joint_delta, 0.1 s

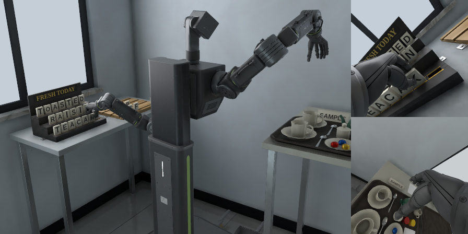R joints 33 131 -11 104 129 -69 3, 360 -439 419, 0 0 -100, 100 0 0, 81, tips 13 -10 103, 18 89 104, 3 90 105, -11 90 102, -24 88 86. L joints 0 9 130 118 26 -71 -28, -133 631 47, -5 43 -90, 15 -89 -44, 10, tips 12 -26 104, 20 -49 106, 6 -49 105, -8 -35 47, -18 -34 43. Torso joints 677. Base. Camera -1222 -1163 713, 67 67 -32, 70 -71 -3

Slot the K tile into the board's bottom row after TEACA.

L500505496509493491508509t500505500i500493500m500493500r500500501l500500501 B500500500
